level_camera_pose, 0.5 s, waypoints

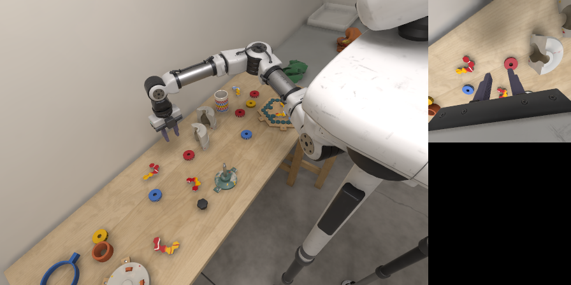R -230 666 630, 1 100 -2, 80 1 60, 35. Base. Camera 1662, -7 75 66, 100 9 0
R443666407501600498580501560035 B500500500

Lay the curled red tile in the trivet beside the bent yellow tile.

R417684396500600498580501560035 B499500500
